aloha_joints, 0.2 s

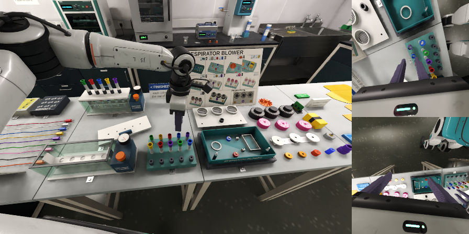R joints 165 69 -128 107 -57 115 -144, 320 -381 366, 0 0 -100, 0 100 0, 128. L joints 105 16 -109 86 -74 78 -25, 486 53 125, 0 1 -100, -100 -1 0, 32. Torso joints 395. Base. Head 9 46. Camera 150 11 516, 69 11 -71, 16 -99 0
[1.841, 0.285, -1.899, 1.494, -1.290, 1.354, -0.429, 0.25, 2.878, 1.204, -2.238, 1.859, -1.000, 2.009, -2.507, 1.00, 0.395, 0.000, 0.000, 0.000, 0.158, 0.797]

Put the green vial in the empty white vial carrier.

[1.842, 0.291, -1.899, 1.501, -1.291, 1.353, -0.429, 0.25, 2.876, 1.201, -2.237, 1.860, -1.000, 2.006, -2.506, 1.00, 0.395, -0.006, 0.000, 0.075, 0.159, 0.796]
